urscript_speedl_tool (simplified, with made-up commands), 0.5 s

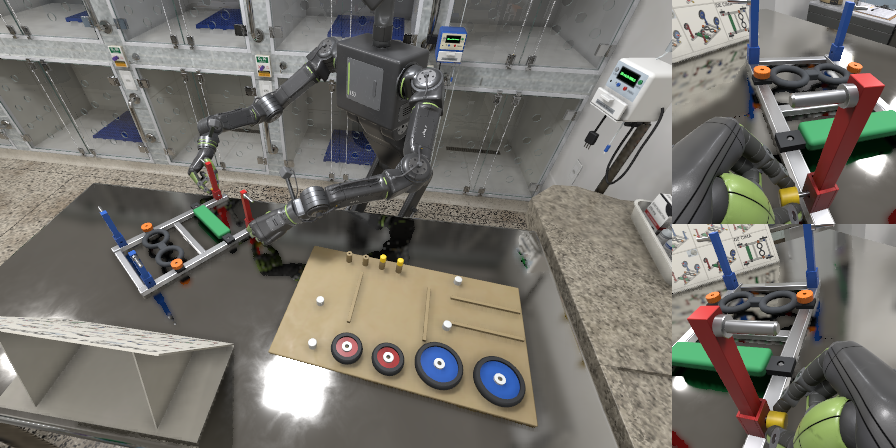R -395 687 885, 49 70 -53, -73 0 -68, 2, tips 13 35 124, 16 59 126, 6 45 63, -10 43 56, -22 42 50. L -227 691 706, -48 73 48, 73 2 69, 2, tips 13 -34 124, 16 -58 126, 6 -45 63, -10 -43 56, -22 -42 51. Base. Camera 725, 1 69 73, 100 -1 0

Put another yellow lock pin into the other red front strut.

right: speedl(in_tool([0.008, 0.000, 0.010, 0.00, 0.00, 0.00]), a=5)
right: rq_move(255)
right: set_thumb([-0.001, -0.001, -0.001])
right: set_index([0.000, -0.002, -0.001])
right: set_middle([0.000, 0.000, 0.000])
right: set_ring([0.000, 0.000, 0.000])
right: set_little([0.000, 0.000, 0.000])
left: speedl(in_tool([0.006, 0.001, 0.004, 0.00, 0.00, 0.00]), a=5)
left: rq_move(255)
left: set_thumb([0.003, -0.002, 0.000])
left: set_index([0.000, 0.000, 0.000])
left: set_middle([0.000, 0.000, 0.000])
left: set_ring([0.000, 0.000, 0.000])
left: set_little([0.000, 0.000, 0.000])
set_base([0.000, 0.000, 0.000])
